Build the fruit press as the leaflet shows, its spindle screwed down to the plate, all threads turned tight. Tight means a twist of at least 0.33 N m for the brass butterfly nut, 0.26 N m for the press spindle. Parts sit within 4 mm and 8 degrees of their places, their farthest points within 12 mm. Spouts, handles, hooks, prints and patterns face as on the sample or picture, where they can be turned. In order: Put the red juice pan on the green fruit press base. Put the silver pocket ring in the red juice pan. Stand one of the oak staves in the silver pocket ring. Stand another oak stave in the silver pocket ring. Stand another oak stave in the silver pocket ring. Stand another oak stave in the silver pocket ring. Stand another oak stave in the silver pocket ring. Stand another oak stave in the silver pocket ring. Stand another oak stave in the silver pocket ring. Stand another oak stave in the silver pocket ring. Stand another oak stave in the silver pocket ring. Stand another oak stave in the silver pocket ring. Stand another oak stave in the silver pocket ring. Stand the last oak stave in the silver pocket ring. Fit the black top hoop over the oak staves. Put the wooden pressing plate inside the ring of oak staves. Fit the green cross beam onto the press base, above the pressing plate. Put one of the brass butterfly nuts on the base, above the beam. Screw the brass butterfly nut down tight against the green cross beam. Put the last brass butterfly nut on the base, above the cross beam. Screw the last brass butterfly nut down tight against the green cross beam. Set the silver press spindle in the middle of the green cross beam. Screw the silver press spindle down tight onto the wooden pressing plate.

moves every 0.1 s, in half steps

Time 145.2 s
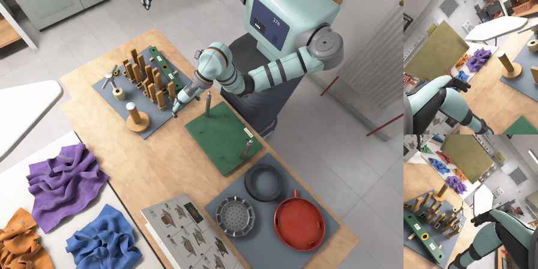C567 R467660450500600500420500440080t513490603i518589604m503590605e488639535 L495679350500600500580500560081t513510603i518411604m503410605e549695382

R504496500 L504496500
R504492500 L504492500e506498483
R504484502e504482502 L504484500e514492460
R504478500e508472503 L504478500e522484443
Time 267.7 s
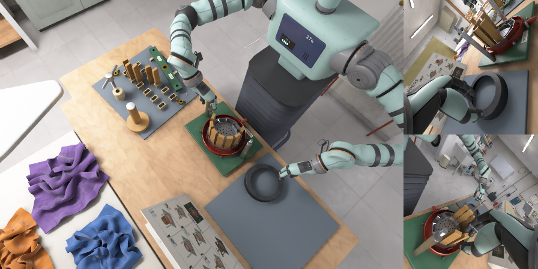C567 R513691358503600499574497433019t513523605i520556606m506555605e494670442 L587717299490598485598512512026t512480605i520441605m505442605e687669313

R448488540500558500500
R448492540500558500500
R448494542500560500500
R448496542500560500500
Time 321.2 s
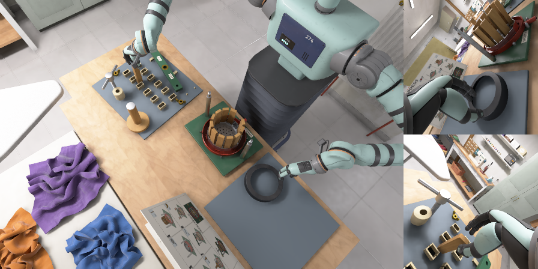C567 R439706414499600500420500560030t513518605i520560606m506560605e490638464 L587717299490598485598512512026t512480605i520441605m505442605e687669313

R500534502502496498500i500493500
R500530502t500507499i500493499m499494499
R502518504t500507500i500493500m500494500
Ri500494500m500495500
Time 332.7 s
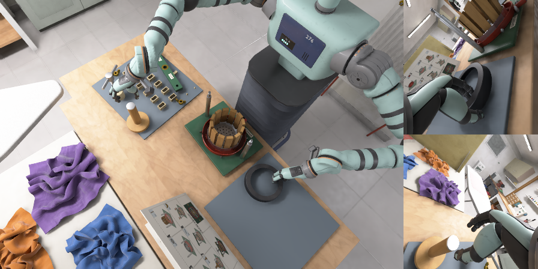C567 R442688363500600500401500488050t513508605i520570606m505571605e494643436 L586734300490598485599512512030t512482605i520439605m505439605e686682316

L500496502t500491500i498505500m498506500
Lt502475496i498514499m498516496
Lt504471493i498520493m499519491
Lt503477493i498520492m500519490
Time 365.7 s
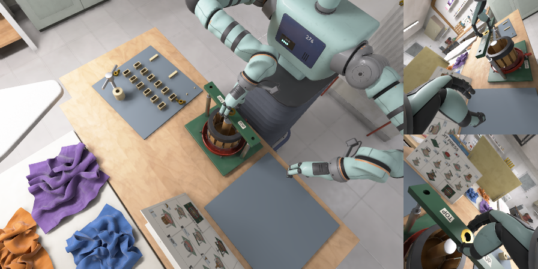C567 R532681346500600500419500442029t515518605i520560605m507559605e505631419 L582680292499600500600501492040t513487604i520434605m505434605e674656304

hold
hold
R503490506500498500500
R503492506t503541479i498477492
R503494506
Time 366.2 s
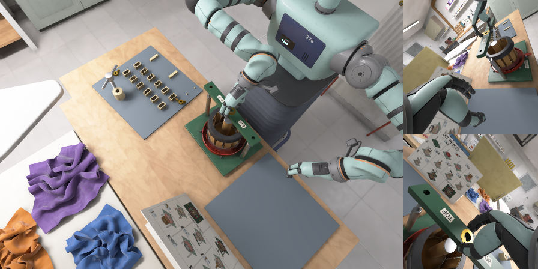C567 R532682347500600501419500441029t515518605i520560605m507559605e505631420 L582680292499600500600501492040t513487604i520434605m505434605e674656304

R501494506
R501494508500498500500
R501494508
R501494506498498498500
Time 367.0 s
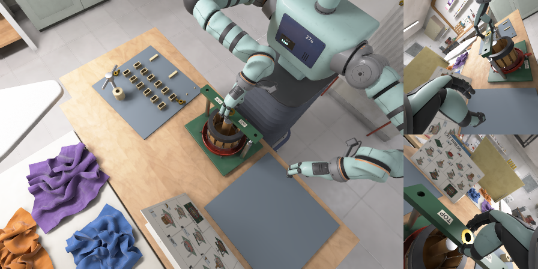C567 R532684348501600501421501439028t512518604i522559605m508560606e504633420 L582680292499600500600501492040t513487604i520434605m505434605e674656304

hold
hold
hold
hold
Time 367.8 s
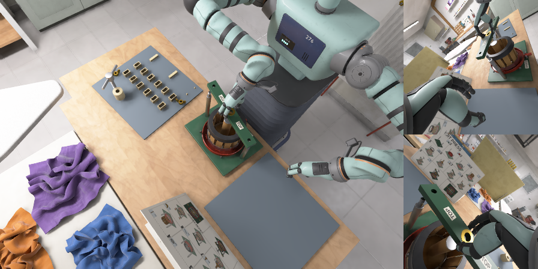C567 R533684348500600501421501439028t517518604i518560605m502558605e504633420 L582680292499600500600501492040t513487604i520434605m505434605e674656304

R500490504498496500500
R500490504498494500500t500541480
R500490504498492500500
R500488504498492500500
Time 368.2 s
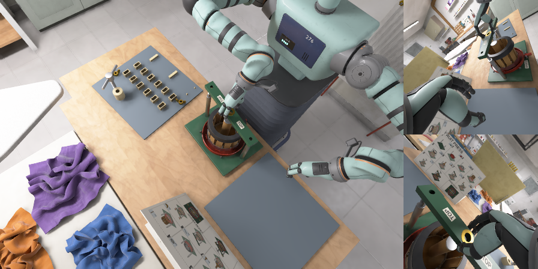C567 R532684348500600500423500436028t515518605i518560605m503558605e503634421 L582680292499600500600501492040t513487604i520434605m505434605e674656304

R502488504498492500500
R503488506498492500500
R503490506498492500500
R500490504498492500500t501541480m502479490
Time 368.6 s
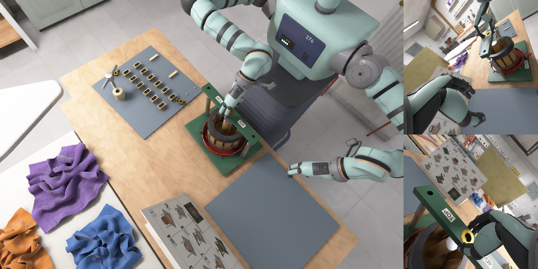C567 R532684348500600498427499431028t514518604i518560605m503559606e502636423 L582680292499600500600501492040t513487604i520434605m505434605e674656304

R500490504498492500500
R500488504498494500500
R500488504498496498500
hold
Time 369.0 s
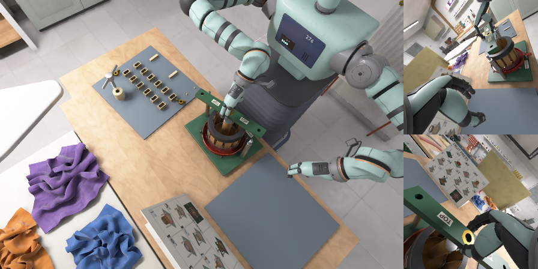C567 R532684347501600497431498428028t508519604i520559605m507561606e500638424 L582680292499600500600501492040t513487604i520434605m505434605e674656304

hold
hold
Rt511539481i498479492m496476489
hold
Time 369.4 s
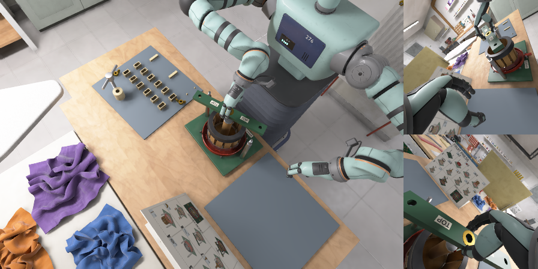C567 R532684347501600497431499428028t505519604i520558605m508561606e500638424 L582680292499600500600501492040t513487604i520434605m505434605e674656304

Rt513540481
hold
R502488504500500502500
Rm504480490
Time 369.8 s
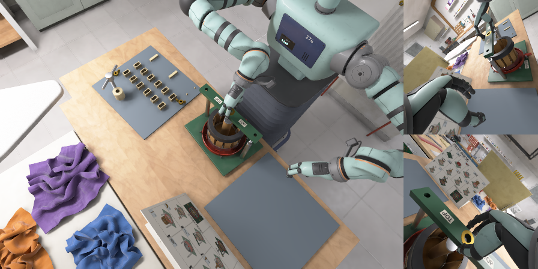C567 R532684347500600497431498428028t514517605i521559605m500558605e500638424 L582680292499600500600501492040t513487604i520434605m505434605e674656304

R502488504500502500500
R502490504498508500500
R500490504498512500500
R502490504498516500500
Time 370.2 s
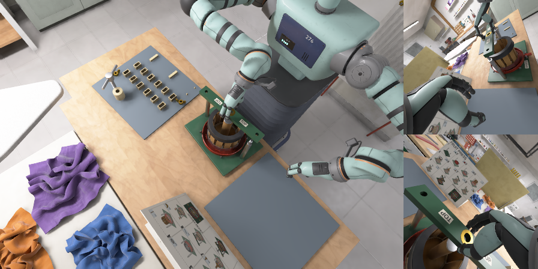C567 R532684347500600497427498431029t513517605i522558605m506559605e501637423 L582680292499600500600501492040t513487604i520434605m505434605e674656304

R502490502498516500500
R502490502498516500500
R502490502500516500500
R502490504500516500500
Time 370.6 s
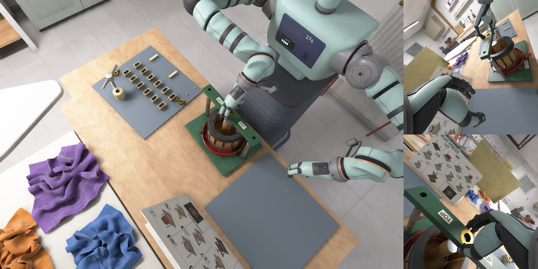C567 R533685347500600496419497441029t513517605i522559605m506559605e504634420 L582680292499600500600501492040t513487604i520434605m505434605e674656304

R502490504498516500500
R502494504498510500500
R502498504
R500498504
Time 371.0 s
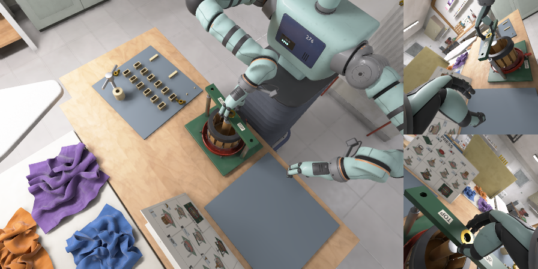C567 R533686347499600495415497448029t513517605i522558605m506559605e505632418 L582680292499600500600501492040t513487604i520434605m505434605e674656304

R500502504
R500506504
R500490504
hold
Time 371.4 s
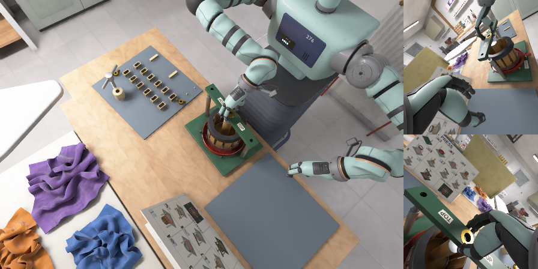C567 R533686347499600495415497448029t513517605i522558605m506559605e505632418 L582680292499600500600501492040t513487604i520434605m505434605e674656304

hold
R502490504
hold
hold
R503484506
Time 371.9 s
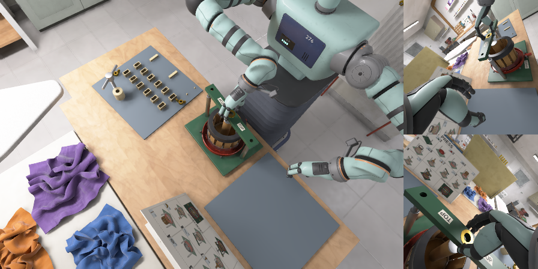C567 R533686346499600495415497447029t513517605i522559605m506559605e506632418 L582680292499600500600501492040t513487604i520434605m505434605e674656304

R503478506
R502478504
hold
hold
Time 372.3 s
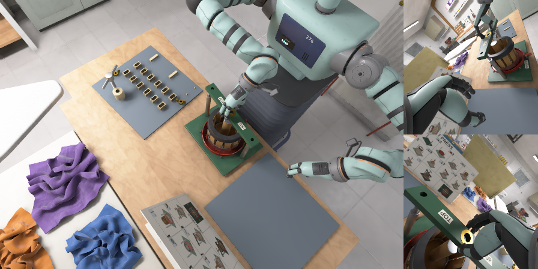C567 R533684347499600496415497447029t513517605i522558605m506559605e506631419 L582680292499600500600501492040t513487604i520434605m505434605e674656304

R500488504
hold
Rt505542479i495478491m499480491
hold
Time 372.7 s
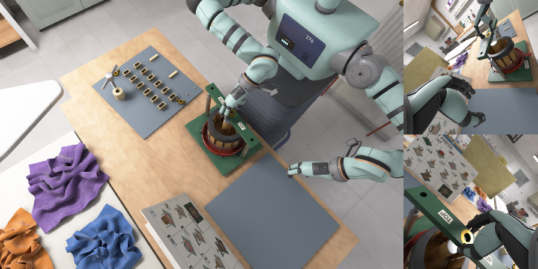C567 R533684346499600495415497447029t513517605i521559605m507559605e506631419 L582680292499600500600501492040t513487604i520434605m505434605e674656304

hold
hold
hold
R501488506500498500500
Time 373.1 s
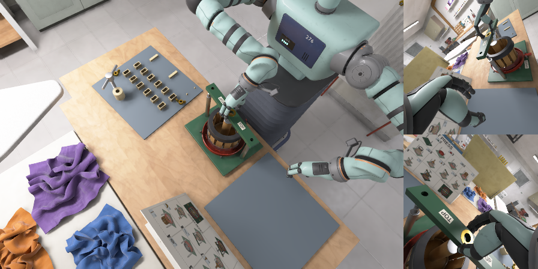C567 R533684347499600495415497447029t513517605i519559605m507559605e506631419 L582680292499600500600501492040t513487604i520434605m505434605e674656304

R499488506500496500500
R499488506500496500500
hold
R501488506500496500500
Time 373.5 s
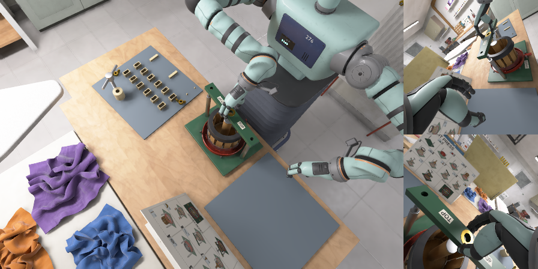C567 R533684347500600496416497445029t513517605i519559605m507559605e505631419 L582680292499600500600501492040t513487604i520434605m505434605e674656304

hold
R501490506500498498500
R499490506502496498500
hold
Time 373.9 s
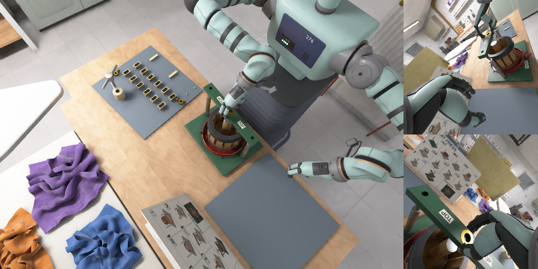C567 R532684347501600497418499443029t513517605i519559605m507559605e504632420 L582680292499600500600501492040t513487604i520434605m505434605e674656304

hold
hold
hold
hold
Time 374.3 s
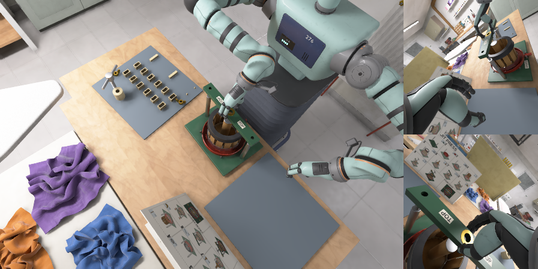C567 R532684347501600497418499443029t513517605i519559605m507559605e504632420 L582680292499600500600501492040t513487604i520434605m505434605e674656304

hold
Ri498479492m497480491
R500488504
hold
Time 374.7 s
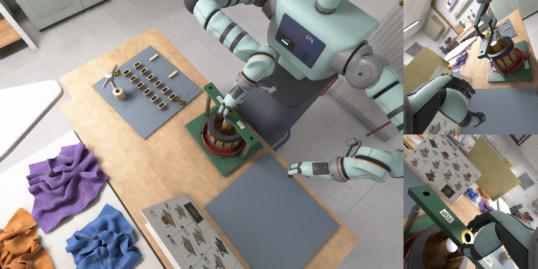C567 R532684347501600497418499442029t513517605i520559605m505559605e504632420 L582680292499600500600501492040t513487604i520434605m505434605e674656304

hold
hold
hold
R502490504500498502500
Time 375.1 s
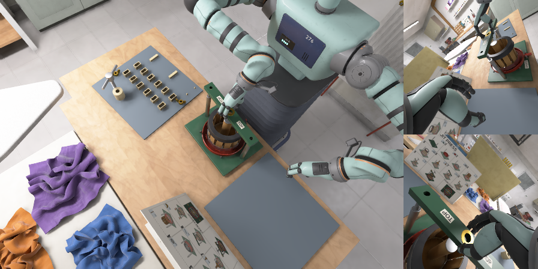C567 R532684347500600497418499442029t513518604i520559605m504559605e504632420 L582680292499600500600501492040t513487604i520434605m505434605e674656304

hold
R500492504
R500492504500498500500
hold
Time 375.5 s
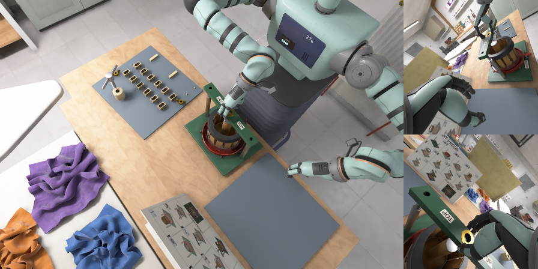C567 R532685347500600497419498441029t514518604i520559605m504559605e504633420 L582680292499600500600501492040t513487604i520434605m505434605e674656304

R502490504
R502490504500498502500
R502494504
R503498506
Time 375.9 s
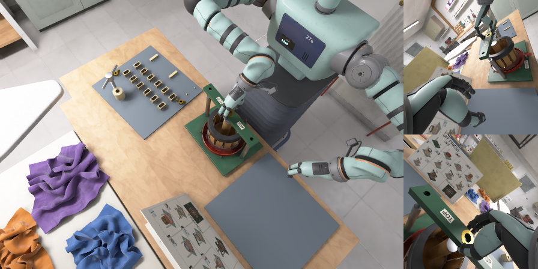C567 R532685347499600498420498440029t513518604i520559605m504559605e504633420 L582680292499600500600501492040t513487604i520434605m505434605e674656304

R501500506
R500500504
R500506504
R500510504
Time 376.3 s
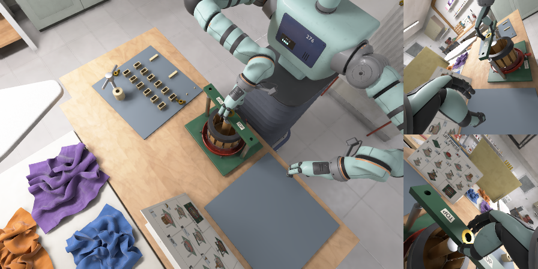C567 R532686347499600497420497440028t514518604i520559605m504559605e504634420 L582680292499600500600501492040t513487604i520434605m505434605e674656304

R500490502t504541480
hold
R500492504
hold
